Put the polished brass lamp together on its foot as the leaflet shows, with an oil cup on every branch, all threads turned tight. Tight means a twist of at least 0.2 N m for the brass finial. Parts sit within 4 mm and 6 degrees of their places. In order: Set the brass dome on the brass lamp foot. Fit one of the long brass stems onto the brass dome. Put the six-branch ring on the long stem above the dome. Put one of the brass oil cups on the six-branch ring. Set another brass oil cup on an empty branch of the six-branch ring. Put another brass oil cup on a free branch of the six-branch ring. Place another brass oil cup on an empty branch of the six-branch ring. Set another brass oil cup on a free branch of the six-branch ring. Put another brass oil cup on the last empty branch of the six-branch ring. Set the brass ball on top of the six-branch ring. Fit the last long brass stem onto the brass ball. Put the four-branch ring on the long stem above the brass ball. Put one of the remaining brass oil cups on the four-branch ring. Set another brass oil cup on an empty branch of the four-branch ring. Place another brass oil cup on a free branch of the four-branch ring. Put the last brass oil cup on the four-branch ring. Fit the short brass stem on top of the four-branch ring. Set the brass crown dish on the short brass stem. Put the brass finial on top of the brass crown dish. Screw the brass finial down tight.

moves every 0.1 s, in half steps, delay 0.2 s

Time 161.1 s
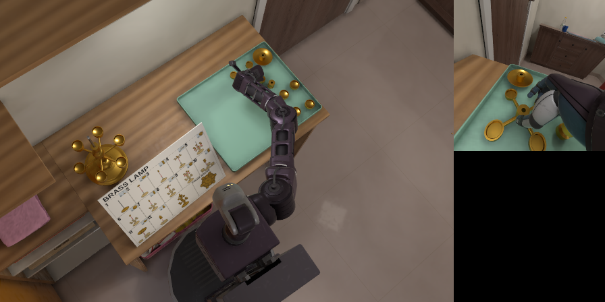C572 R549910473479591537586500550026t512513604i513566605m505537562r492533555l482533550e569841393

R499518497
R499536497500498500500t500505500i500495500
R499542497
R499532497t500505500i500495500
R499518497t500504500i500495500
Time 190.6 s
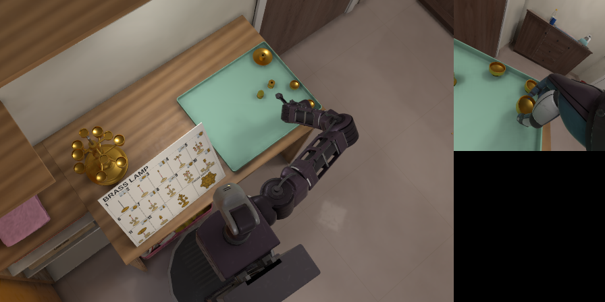C572 R595908435490598518587500549020t512516604i513561605m505536556r492534551l482533546e611819377

R393468493500472500500
R387470491500470500500
R388470489500470500500m500501499r500501499l500501499
R388470489499470502500e463498531
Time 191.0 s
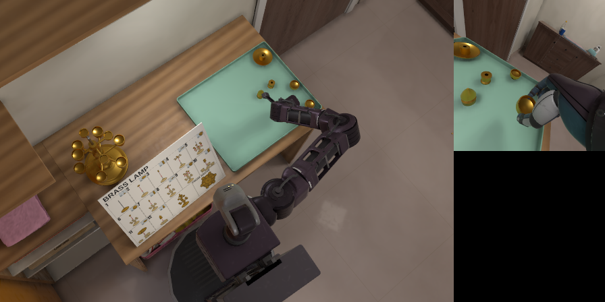C572 R576899433487598516577500564021t512516604i513561605m505537554r492534549l482533544e609819380

R385468490499470502500e457494535
R387468491500470500500
R388470489500470500500r500501499l500501499
R388470489500470500500
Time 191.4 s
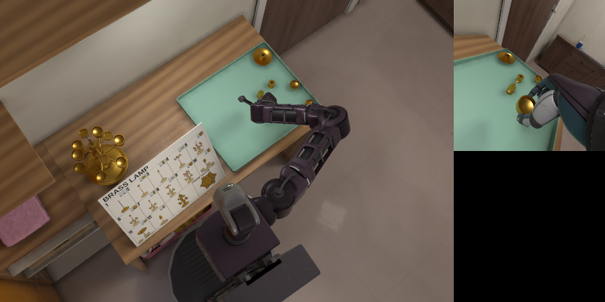C572 R555894431484598513563500577021t512516604i513561605m505538553r492535548l482534543e602818385

R388468489500470500500
R388468489500470500500e434486533
R388468489500470500500e425474533
R388468489500470500500e425472528
